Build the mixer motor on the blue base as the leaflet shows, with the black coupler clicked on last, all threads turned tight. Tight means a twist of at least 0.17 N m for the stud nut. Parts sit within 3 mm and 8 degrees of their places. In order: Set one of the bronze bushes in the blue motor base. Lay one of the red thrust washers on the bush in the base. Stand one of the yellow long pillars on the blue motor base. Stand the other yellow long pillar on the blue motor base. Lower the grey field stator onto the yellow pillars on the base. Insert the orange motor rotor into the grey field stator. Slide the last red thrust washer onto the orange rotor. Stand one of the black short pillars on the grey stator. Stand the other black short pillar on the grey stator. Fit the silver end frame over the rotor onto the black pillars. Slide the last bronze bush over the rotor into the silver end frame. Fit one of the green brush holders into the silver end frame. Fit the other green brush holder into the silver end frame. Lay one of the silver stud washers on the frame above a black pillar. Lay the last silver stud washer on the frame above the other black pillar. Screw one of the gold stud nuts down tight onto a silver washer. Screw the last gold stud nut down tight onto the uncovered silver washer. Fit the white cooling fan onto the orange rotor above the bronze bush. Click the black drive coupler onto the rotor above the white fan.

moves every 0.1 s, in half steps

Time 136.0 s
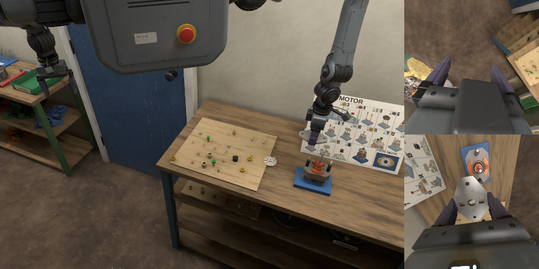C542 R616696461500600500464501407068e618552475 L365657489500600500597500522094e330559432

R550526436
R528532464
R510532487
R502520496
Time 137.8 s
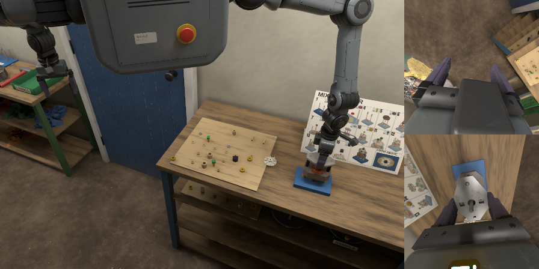C542 R623717452501600500464500407068e616574472 L365657489500600500597500522094e330559432

R500520500
R502508501
R500502500
hold
hold
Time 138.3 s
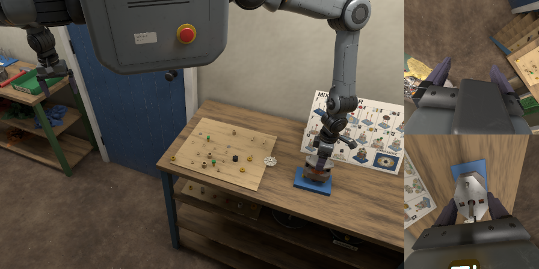C542 R623719452501600500464500407068e615577472 L365657489500600500597500522094e330559432

R500502500500500500510
R500502500500500500509
hold
hold
hold
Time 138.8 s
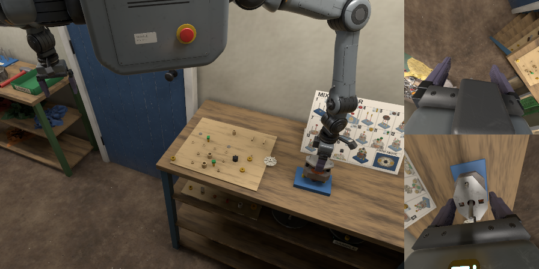C542 R623720452501600500464500407077e615577472 L365657489500600500597500522094e330559432

hold
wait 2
R500484500
R500464500
R492444503
